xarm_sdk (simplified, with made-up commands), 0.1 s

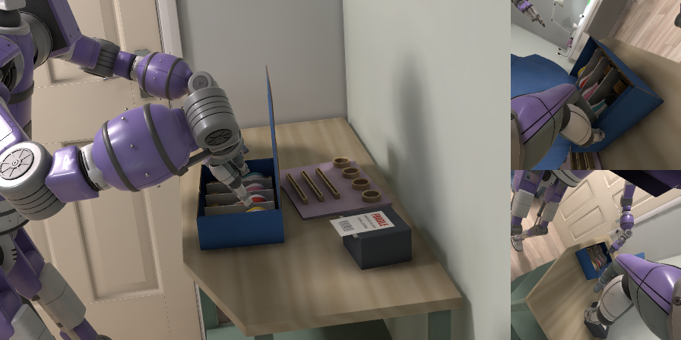R 508 -301 271, 38 17 -91, -41 91 0, 18, tips 15 24 125, 15 70 126, 6 43 74, -10 40 66. L 451 317 71, 42 6 -91, -16 99 -1, 0, tips 16 -38 124, 17 -57 126, 6 -45 63, -10 -43 56. Base. Camera 633 -1491 815, -8 92 -39, 100 4 -9
right.set_servo_cartesian([508.0, -300.7, 270.6, 179.8, 24.8, -155.9])
right.set_gripper_position(158)
right.move_thumb(15.1, 23.6, 124.7)
right.move_index(15.3, 69.8, 125.6)
right.move_middle(6.5, 43.3, 74.0)
right.move_ring(-9.9, 40.3, 65.9)
left.set_servo_cartesian([450.9, 317.2, 71.0, -179.6, 24.9, -170.5])
left.set_gripper_position(0)
left.move_thumb(15.6, -38.0, 124.4)
left.move_index(17.5, -56.9, 126.2)
left.move_middle(6.5, -44.7, 62.9)
left.move_ring(-9.9, -42.6, 55.7)
base.move(0.0, 0.0, 0.0)

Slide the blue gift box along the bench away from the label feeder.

right.set_servo_cartesian([508.0, -300.4, 270.7, 179.9, 24.8, -155.9])
right.set_gripper_position(154)
right.move_thumb(15.2, 23.7, 124.7)
right.move_index(15.3, 69.6, 125.5)
right.move_middle(6.4, 42.7, 73.6)
left.set_servo_cartesian([449.5, 330.5, 70.0, -180.0, 24.9, -170.6])
left.set_gripper_position(4)
left.move_thumb(16.8, -54.1, 118.3)
left.move_index(19.1, -37.1, 117.5)
left.move_middle(6.5, -45.5, 63.0)
left.move_ring(-9.9, -42.7, 55.6)
base.move(0.0, -0.1, 0.0)
